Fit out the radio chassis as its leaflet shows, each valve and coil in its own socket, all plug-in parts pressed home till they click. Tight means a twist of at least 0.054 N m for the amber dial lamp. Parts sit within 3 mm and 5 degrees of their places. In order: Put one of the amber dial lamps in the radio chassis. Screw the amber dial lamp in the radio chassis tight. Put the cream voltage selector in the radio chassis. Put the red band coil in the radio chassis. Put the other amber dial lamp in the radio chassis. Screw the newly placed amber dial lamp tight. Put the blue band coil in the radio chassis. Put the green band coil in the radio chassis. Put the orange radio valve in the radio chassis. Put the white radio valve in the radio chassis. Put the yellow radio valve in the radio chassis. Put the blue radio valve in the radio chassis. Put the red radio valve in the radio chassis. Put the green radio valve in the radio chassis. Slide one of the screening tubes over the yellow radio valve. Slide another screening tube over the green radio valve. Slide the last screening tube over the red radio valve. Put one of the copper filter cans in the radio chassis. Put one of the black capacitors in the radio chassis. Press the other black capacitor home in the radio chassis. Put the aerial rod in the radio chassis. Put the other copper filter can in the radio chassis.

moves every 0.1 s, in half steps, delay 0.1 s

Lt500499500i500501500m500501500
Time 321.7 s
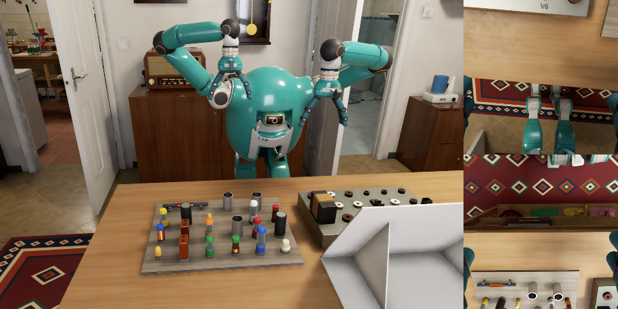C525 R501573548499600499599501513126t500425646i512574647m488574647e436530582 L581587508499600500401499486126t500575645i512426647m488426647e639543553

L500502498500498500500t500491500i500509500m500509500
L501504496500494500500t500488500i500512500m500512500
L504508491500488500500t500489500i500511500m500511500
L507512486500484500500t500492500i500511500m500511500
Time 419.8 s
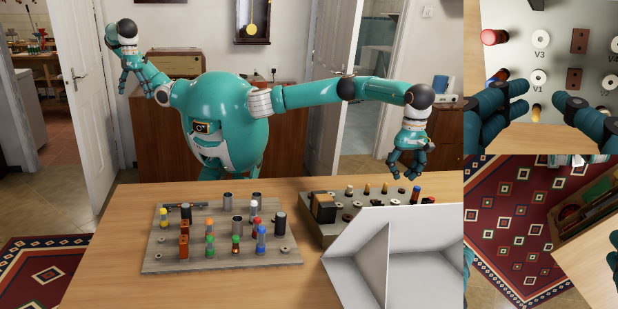C525 R407573558499600500589501455126t500425646i512574647m488574647e373530623 L629611460503600498401503487022t500520645i512481647m488481647e607563532

L399504464e493498479
L401506466e490496474
L400506466500502502500e488498466
L401504466e484500461
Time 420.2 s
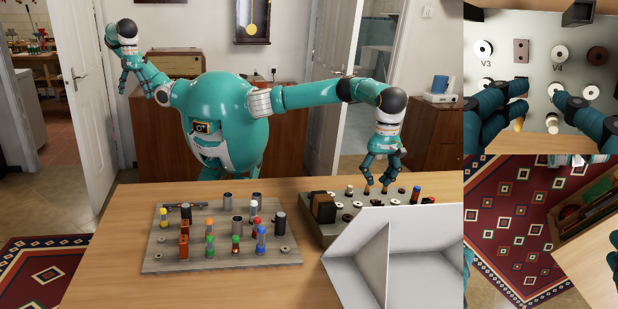C525 R407573558499600500589501455126t500425646i512574647m488574647e373530623 L607612452503600498401503488022t500520646i512481647m488481647e606563527

L401504466
L401506466500500502500
L400506466
L400506466
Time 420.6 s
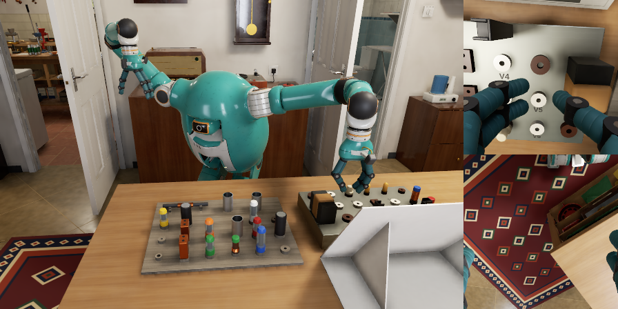C525 R407573558499600500589501455126t500425646i512574647m488574647e373530623 L585613444502600499401502488022t500520646i512481647m488481647e601562518

L401506466500502502500
L401504466
L401504466
L401506466
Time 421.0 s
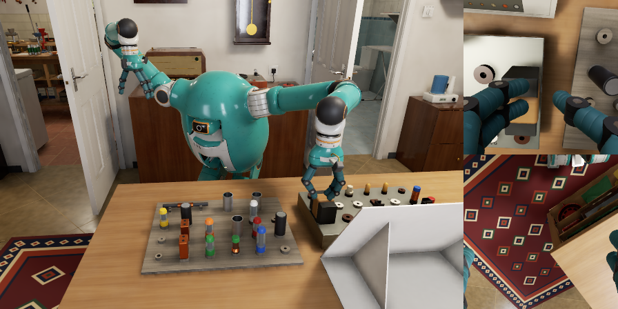C525 R408573558499600500589501455126t500425646i512574647m488574647e373530623 L563614436501600499401501489022t500520646i512481647m488481647e593562506

L401506466
L399506464500500502500e435496443
L399504464
L400504466
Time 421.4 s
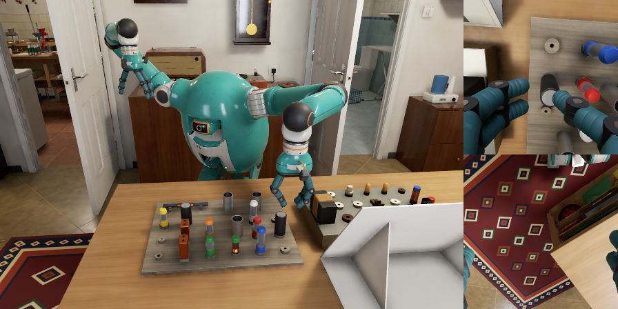C525 R408573558499600500589501455126t500425646i512574647m488574647e373530623 L541616428501600500401501489022t500520646i512481647m488481647e581562493

L401508466500502500500
L401510466
L404514467
L417520472
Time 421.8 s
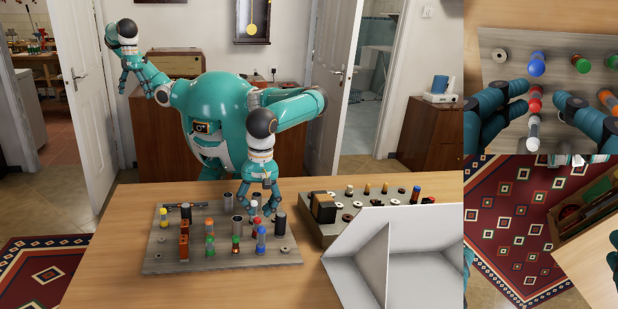C525 R408573558499600500589501455126t500425646i512574647m488574647e373530623 L519617421501600500401501490022t500520646i512481647m488481647e563563482

L433524477
L459524485
L480522492
L493514497
